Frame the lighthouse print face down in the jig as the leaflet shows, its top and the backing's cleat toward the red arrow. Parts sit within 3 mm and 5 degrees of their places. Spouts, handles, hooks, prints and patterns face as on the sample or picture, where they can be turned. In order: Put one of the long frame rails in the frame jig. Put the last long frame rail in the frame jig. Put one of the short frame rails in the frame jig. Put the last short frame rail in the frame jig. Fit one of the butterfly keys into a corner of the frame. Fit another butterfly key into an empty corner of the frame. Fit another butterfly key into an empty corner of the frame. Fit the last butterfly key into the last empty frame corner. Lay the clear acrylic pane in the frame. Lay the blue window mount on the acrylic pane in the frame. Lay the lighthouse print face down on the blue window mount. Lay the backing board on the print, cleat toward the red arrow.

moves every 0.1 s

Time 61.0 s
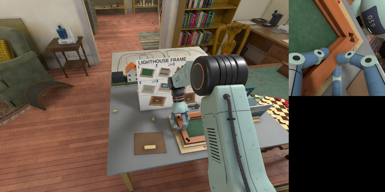C546 R547650337516573434417473450019t500476646i506504640m482510646e541544316

R499504501497500499500
R499503501498500500500
hold
R499502500
hold
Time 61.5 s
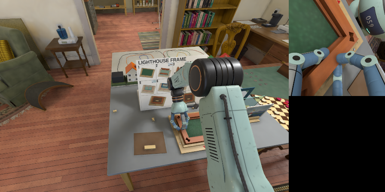C546 R547651338517571431417472452018t500475647i506504640m485511645e541547317

R500500500
hold
hold
hold
R500500500
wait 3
Rt501510496m504491497
R500502500t500503499m501497499
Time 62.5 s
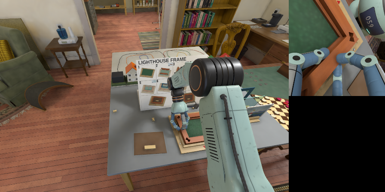C546 R548650338517571431417472451018t500476647i506504640m484511645e541546317

R499502500t500499500i501501500m499501500
R499502500t500496500i503502500m496502500
Rt500495500i507504501m493503501
Rt500494500i513507504m489503502
Ri513507505m487504503
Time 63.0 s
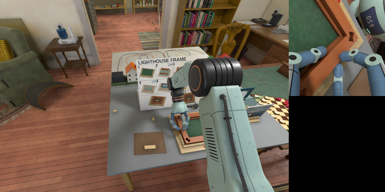C546 R547651338517571431417472451030t500469647i515509643m484513644e541547317

Rt500499499i511506504m485504503
Rt500503500i507504503m484504504
R500501500t500503500m483504504
R499499500i503502501m482503504
R498492500m481503504
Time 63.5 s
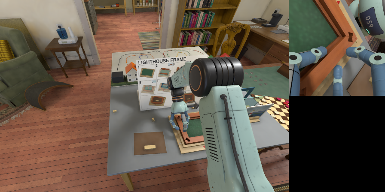C546 R547650338517571431417472451040t500471647i524514646m478515645e541546317

R493486500501499500500m482503504
R479485501504497502500m486502503
R465489502506495503500t500505500i496497500m505498500
R455494503508494504500m515495499
R449497504509494505500t500505500m517495498
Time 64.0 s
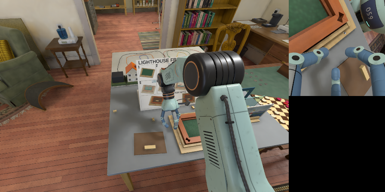C546 R531644339518578440423474442038t500475647i522512647m472514648e535540312

R448498505509493506500m506499498
R449499506509493506500t500506498i493496498m507497497
R450499509509494506500t500501500i499500500m502499499
R450499511509494505500t500503498i496498498m507497498
R451499513509493505500t500505498i494497497m509495497
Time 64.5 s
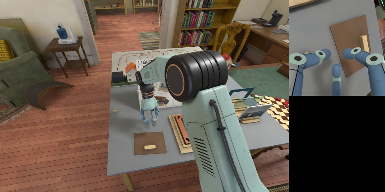C546 R504644344517588456433478429025t500480645i518510645m481511645e523538307

R452499516509493506500t500501500i499499500m501500500
R452499518509494506500t500502500i496498499m502499499
R453499520510494506500t500496502i504503502m496502502
R455500521510493506500i504502502
R455500522509493505500
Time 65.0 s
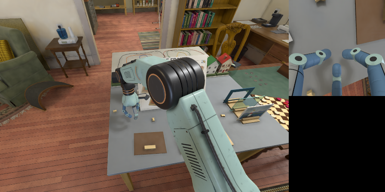C546 R478644355512596474446485417026t500479646i518510646m482510646e513542306

R456500523509494505500m499501501
R455500524510493506500
R456500523510493506500
R456502523509493505500
R460506522509494505500
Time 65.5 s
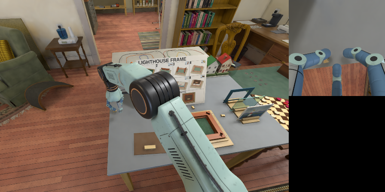C546 R453645367505599491458494410027t500478646i519511647m481511646e502553307

R465510519508495505500
R478513512506496504500
R490515506505497503500
R498510503503498502500
hold
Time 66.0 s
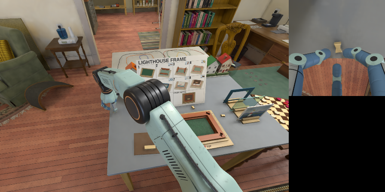C546 R445650372500600500463500407027t500478646i519511647m481511646e497560308

hold
R500500500
R500501499500499500500
R502505498500493500500
R503510497500488500500
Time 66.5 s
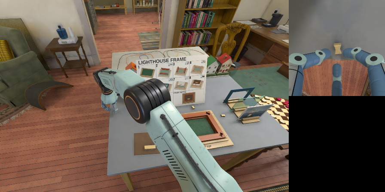C546 R446652372500600500470500405027t500478646i519511647m481511646e497560308

R502512498500491500500
R500512499t500501500i499500500m501499500
R500510500t500504499i494497498m505497498
R500506500t500501500i499500500m501500500
Rt500503499i495497498m504497498
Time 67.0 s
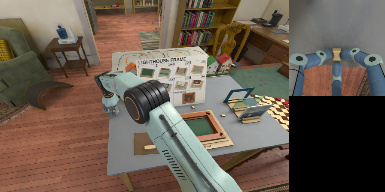C546 R446657371500600500475500403022t500481646i516509646m484510646e497561309

Rt500499501i501501501m499500501
Rt500504501i497498501m502498501
Rm502499501
Rt500505500i496498500m504498500
Rt500506500i495497500m504498500
Rt500506500i495497500m504498500
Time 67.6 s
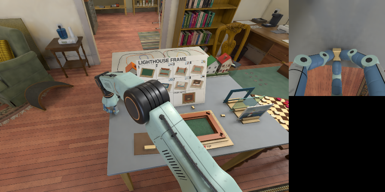C546 R446657371500600500475500403013t500486647i512507647m487507646e497561309

Rm504498500
Rt500502499i498498499m501500500
Rt500505497i494495496m504498498
Rt500508495i490492493m508496495
Ri490492493m508495495
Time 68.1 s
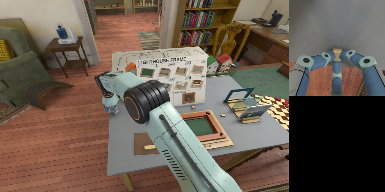C546 R446657371500600500475500403007t500489647i510507647m491506646e497561309

Rt500509495i489492493m508495495
hold
Rm507496496
R501499500
R504492498500501500500i490491493
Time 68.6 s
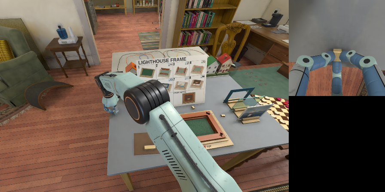C546 R446657371500600500475500403006t500489646i510507646m491505645e497561309

R510487495500503500500t500507497i492492495m506497497
R522488488500506500500
R534492482500508499500
R541493477500510499500i492492494m506498497
R544494475500511499500t500509496i491491494m507497497
